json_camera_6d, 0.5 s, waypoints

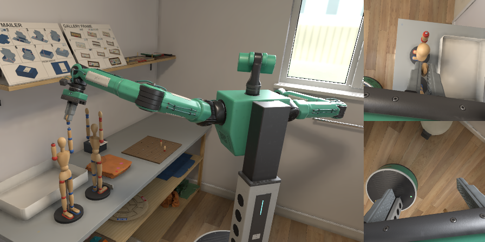R 674 4 1998, -6 94 34, 95 -5 30, 110. L -505 -15 1222, -27 96 -4, -86 -22 46, 11. Base. Camera 927, 6 -94 -34
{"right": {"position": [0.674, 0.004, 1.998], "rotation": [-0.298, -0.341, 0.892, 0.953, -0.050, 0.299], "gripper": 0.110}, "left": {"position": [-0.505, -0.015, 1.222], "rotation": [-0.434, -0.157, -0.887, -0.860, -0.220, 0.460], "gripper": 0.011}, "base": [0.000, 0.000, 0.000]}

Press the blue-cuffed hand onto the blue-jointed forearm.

{"right": {"position": [0.674, 0.004, 1.998], "rotation": [-0.298, -0.340, 0.892, 0.953, -0.050, 0.299], "gripper": 0.110}, "left": {"position": [-0.506, -0.003, 1.226], "rotation": [-0.428, -0.155, -0.890, -0.865, -0.216, 0.453], "gripper": 0.000}, "base": [0.000, 0.000, 0.000]}
